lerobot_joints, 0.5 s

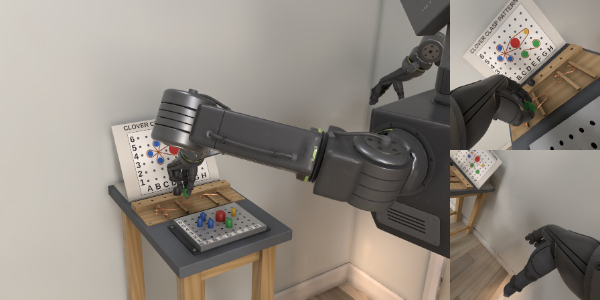R joints -61 78 87 125 86 -81 24, 387 -416 1033, 0 0 -100, 100 0 0, 81, tips 13 -10 103, 18 89 104, 3 90 105, -11 90 102, -24 88 86. L joints 105 35 -124 92 64 -41 65, 618 151 858, 1 0 -100, -99 17 -1, 11, tips 12 -28 104, 20 -52 105, 5 -51 106, -8 -34 48, -18 -35 43. Torso joints 643. Base. Camera -249 802 1378, 69 -63 -35, -67 -74 1
{"right_j1.pos": -60.8, "right_j2.pos": 77.9, "right_j3.pos": 87.5, "right_j4.pos": 125.3, "right_j5.pos": 85.5, "right_j6.pos": -80.8, "right_j7.pos": 23.6, "right_grip.pos": 100, "right_thumb_x.pos": 12.5, "right_thumb_y.pos": -10.3, "right_thumb_z.pos": 103.3, "right_index_x.pos": 17.8, "right_index_y.pos": 89.0, "right_index_z.pos": 104.3, "right_middle_x.pos": 3.3, "right_middle_y.pos": 89.6, "right_middle_z.pos": 105.3, "right_ring_x.pos": -10.5, "right_ring_y.pos": 89.9, "right_ring_z.pos": 102.2, "right_little_x.pos": -23.7, "right_little_y.pos": 87.8, "right_little_z.pos": 85.8, "left_j1.pos": 104.8, "left_j2.pos": 35.2, "left_j3.pos": -124.3, "left_j4.pos": 92.3, "left_j5.pos": 64.4, "left_j6.pos": -40.8, "left_j7.pos": 64.7, "left_grip.pos": 13, "left_thumb_x.pos": 12.3, "left_thumb_y.pos": -27.6, "left_thumb_z.pos": 104.3, "left_index_x.pos": 19.7, "left_index_y.pos": -51.7, "left_index_z.pos": 105.1, "left_middle_x.pos": 4.5, "left_middle_y.pos": -50.5, "left_middle_z.pos": 105.5, "left_ring_x.pos": -8.3, "left_ring_y.pos": -34.2, "left_ring_z.pos": 48.1, "left_little_x.pos": -18.4, "left_little_y.pos": -34.9, "left_little_z.pos": 42.9, "t1.pos": 643.2, "forward.pos": 0.0, "left.pos": 0.0, "turn_left.pos": 0.0}

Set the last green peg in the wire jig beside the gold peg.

{"right_j1.pos": -60.8, "right_j2.pos": 78.0, "right_j3.pos": 87.4, "right_j4.pos": 125.3, "right_j5.pos": 85.4, "right_j6.pos": -80.7, "right_j7.pos": 23.6, "right_grip.pos": 100, "right_thumb_x.pos": 12.5, "right_thumb_y.pos": -10.3, "right_thumb_z.pos": 103.3, "right_index_x.pos": 17.8, "right_index_y.pos": 89.0, "right_index_z.pos": 104.3, "right_middle_x.pos": 3.3, "right_middle_y.pos": 89.6, "right_middle_z.pos": 105.3, "right_ring_x.pos": -10.6, "right_ring_y.pos": 89.9, "right_ring_z.pos": 102.2, "right_little_x.pos": -23.7, "right_little_y.pos": 87.8, "right_little_z.pos": 85.8, "left_j1.pos": 106.2, "left_j2.pos": 38.7, "left_j3.pos": -123.2, "left_j4.pos": 121.0, "left_j5.pos": 47.4, "left_j6.pos": -57.0, "left_j7.pos": 90.3, "left_grip.pos": 0, "left_thumb_x.pos": 13.0, "left_thumb_y.pos": -39.7, "left_thumb_z.pos": 100.7, "left_index_x.pos": 18.8, "left_index_y.pos": -46.4, "left_index_z.pos": 103.5, "left_middle_x.pos": 4.8, "left_middle_y.pos": -44.2, "left_middle_z.pos": 103.0, "left_ring_x.pos": -8.4, "left_ring_y.pos": -34.6, "left_ring_z.pos": 47.7, "left_little_x.pos": -18.1, "left_little_y.pos": -34.6, "left_little_z.pos": 43.1, "t1.pos": 643.5, "forward.pos": 0.0, "left.pos": 0.1, "turn_left.pos": 0.0}
